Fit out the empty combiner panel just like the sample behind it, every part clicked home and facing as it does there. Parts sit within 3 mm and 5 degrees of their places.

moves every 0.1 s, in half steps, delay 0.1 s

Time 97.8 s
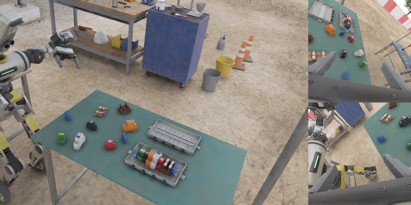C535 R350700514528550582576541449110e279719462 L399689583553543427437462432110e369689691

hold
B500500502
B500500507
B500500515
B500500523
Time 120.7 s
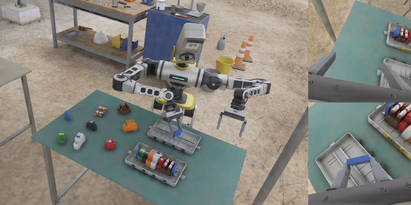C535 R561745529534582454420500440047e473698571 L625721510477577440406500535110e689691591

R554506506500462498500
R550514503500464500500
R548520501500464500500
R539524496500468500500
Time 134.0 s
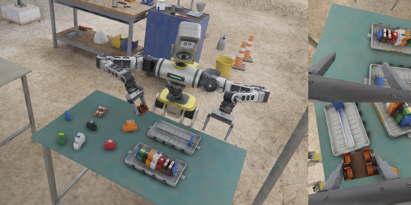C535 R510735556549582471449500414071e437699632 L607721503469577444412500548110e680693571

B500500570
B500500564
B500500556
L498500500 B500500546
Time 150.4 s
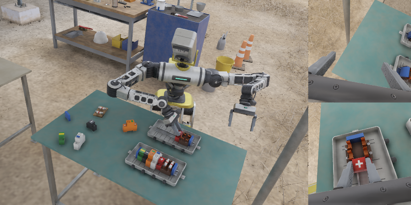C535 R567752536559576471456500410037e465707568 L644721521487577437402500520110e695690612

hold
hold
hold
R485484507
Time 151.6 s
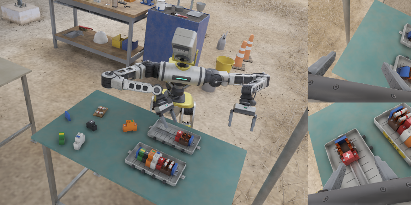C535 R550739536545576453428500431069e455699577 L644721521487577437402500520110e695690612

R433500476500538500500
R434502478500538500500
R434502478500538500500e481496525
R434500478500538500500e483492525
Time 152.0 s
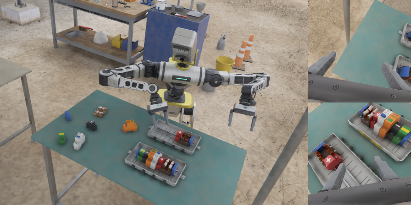C535 R534739531528576442410500456069e449699584 L644721521487577437402500520110e695690611

R432500479500538500500
R432500479500538500500
R432500479500538500500
R432502479501538502500
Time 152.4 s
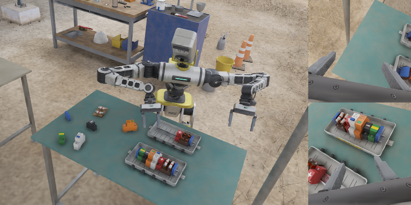C535 R521739527514576437402501480069e447699588 L644721521487577437402500520110e695690612

R432500481501538502500
R432500481500540500500
R433500483500538500500
R433500483500538500500e494496508
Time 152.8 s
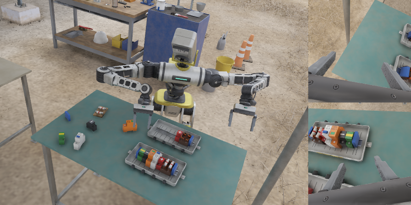C535 R506739523495577436400500508069e445699591 L644721521487577437402500520110e695690612

R433500483500538500500e497494505
R431502483500538500500e497496505
R431502483501538502500
R433500483501538502500
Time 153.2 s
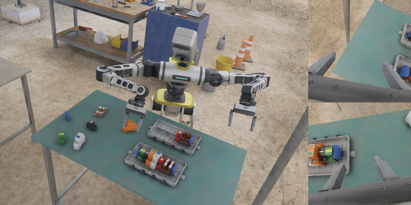C535 R492739519477577440407500536069e444699592 L644721521487577437402500520110e695691611

R435500484500538500500
R434500484500538500500
R434498484500538500500
R434498484500538500500
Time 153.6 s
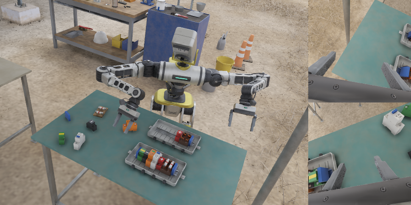C535 R477739516461577449420500560069e445699592 L644721521487577437402500520110e695691611

R434500486498538501500
R434500486499538503500
R434500486501538502500
R436500486500538500500e511492484
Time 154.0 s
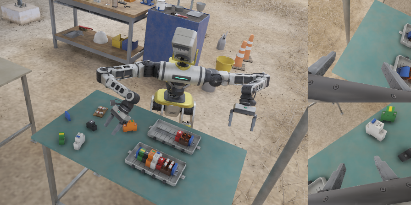C535 R463739513448576462440500580069e446700590 L644721521487577437402500520110e695690611

R436500486500538500500
R436498486500538500500
R437500488500538500500
R437500488500538500500
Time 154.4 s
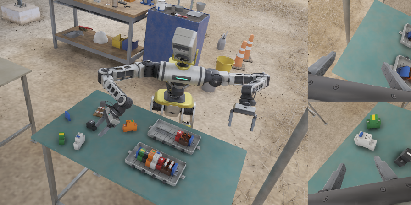C535 R449739510440577478465500594069e448699586 L644721521487577437402500520110e695690611

R439500489498538501500
R442502490498538501500
R446502491501536502500
R456504494501536502500
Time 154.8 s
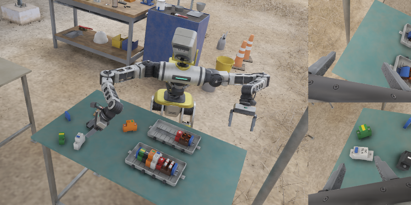C535 R435739507436577498497500600069e454699578 L644721521487577437402500520110e695690611

R465508497500536500500
R477508499500532500500
R487508500500526500500
R494504502499516503500
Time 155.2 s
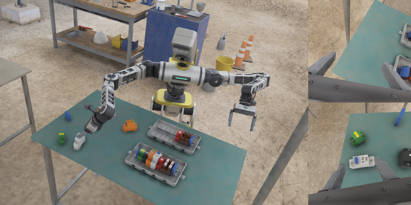C535 R430741507437577512518499598069e459700573 L644721521487577437402500520110e695690611

R498502501
R500500500500500500500
hold
hold
R492524501
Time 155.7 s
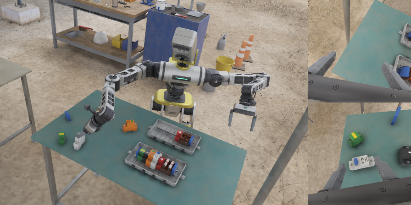C535 R429741507438577515523500597069e461700571 L644721521487577437402500520110e695690611

R485548501500500500490
R482554504
R486542503
R491524503
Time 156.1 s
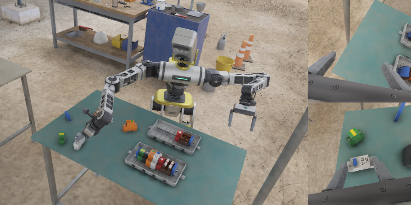C535 R427749507438577515523500597059e461703571 L644721521487577437402500520110e695690611

hold
hold
hold
R500498500500500500460
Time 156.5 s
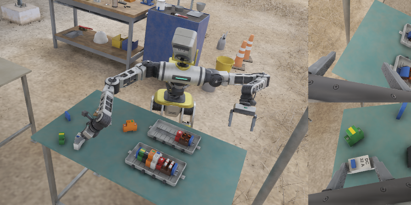C535 R426752508437577515523500597059e461705571 L644721521487577437402500520110e695690611

R500500500500500500460
R500500500500500500460
R500500500500500500490
R500500500500500500490
R500500500500500500490
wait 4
R499480498500496500500
R499458498500492500500
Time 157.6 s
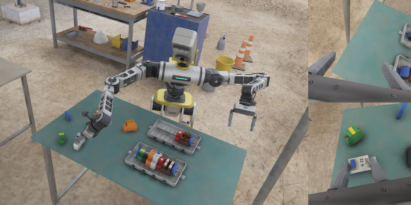C535 R426752508437577515523500597044e461705571 L644721521487577437402500520110e695690611

R504444499500480500500
R510442499500470500500
R524456502500464500500
R541474507500462500500
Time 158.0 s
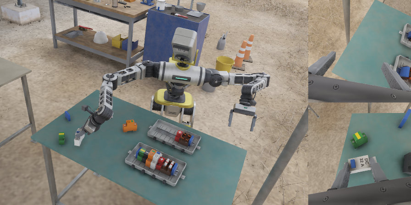C535 R427742507436577506509500600044e456700576 L644721521487577437402500520110e695690611

R553488512500462500500
R559494512500464500500
R561500513500464500500
R563502512500462500500
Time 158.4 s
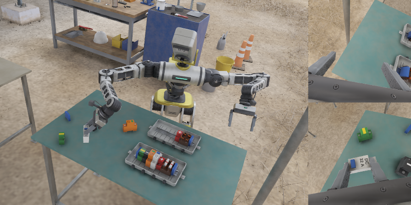C535 R437738509437576488481500598044e449699584 L644721521487577437402500520110e695690611

R564500514502462499500e484496527
R564500514502462499500e487492523
R564500514500462500500
R562500515500464500500
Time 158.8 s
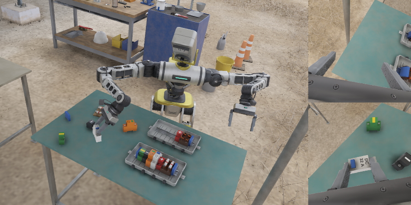C535 R452738512444576469451500587044e445699591 L644721521487577437402500520110e695690611

R563498512500464500500
R564500514500464500500
R564500514500462500500
R565498516502462499500
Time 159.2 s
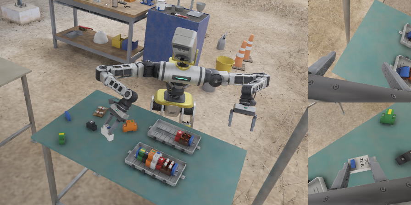C535 R464738515452576456432500573044e444699594 L644721521487577437402500520110e695690611

R566498516501462497500
R566500516499462498500
R565502516500464500500
R565500516500464500500
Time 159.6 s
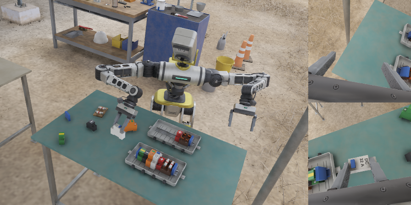C535 R478738518467577445414500551044e443699596 L644721521487577437402500520110e695690611

R566498516500462500500e501494502
R565498518500462500500e501490502
R565500518500462500500
R567500517500462500500
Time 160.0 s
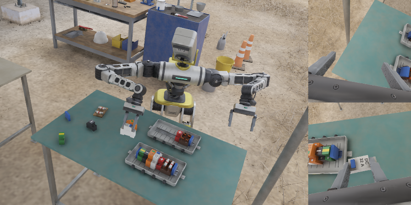C535 R492738522483577438404500526044e442698597 L644721521487577437402500520110e695690611

R568500519500462500500
R568498519500462500500
R566498520500464500500
R566500520500464500500
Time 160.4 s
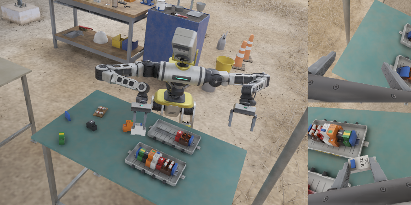C535 R507738526501577436400500498044e443699595 L644721521487577437402500520110e695690611

R566500522500462500500
R566500522499462498500
R566500522499462498500
R566500522500462500500e510494480
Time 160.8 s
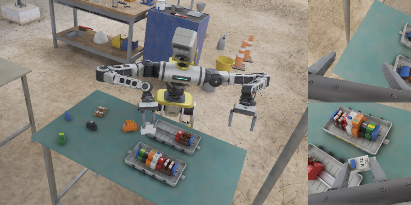C535 R521738531518576438404500471044e444699592 L644721521487577437402500520110e695690611

R566498520500462500500e513492477
R566498522500462500500e516494473
R565500523500464500500
R565500523500464500500
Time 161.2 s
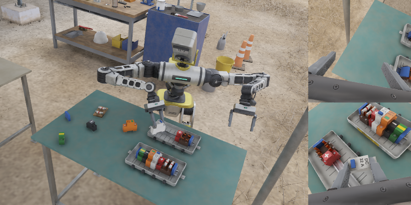C535 R537738536537577447418500443044e449698585 L644721521487577437402500520110e695690612

R563502523500462500500
R561504519500462500500
R557512512500462500500
R551520506502464499500
